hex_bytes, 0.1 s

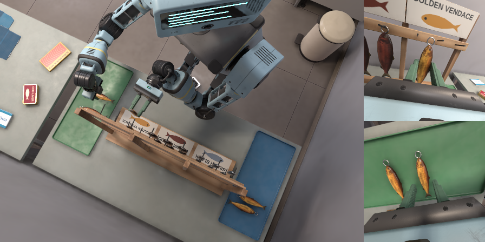R -417 1383 402, 1 100 -1, 38 1 92, 42. L -181 1102 247, -52 2 -85, -85 0 52, 30. Base. Camera 1447, 0 98 19, 100 0 0

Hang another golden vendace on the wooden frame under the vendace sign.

8008008008008008009EF807807807800800800BEE800800800
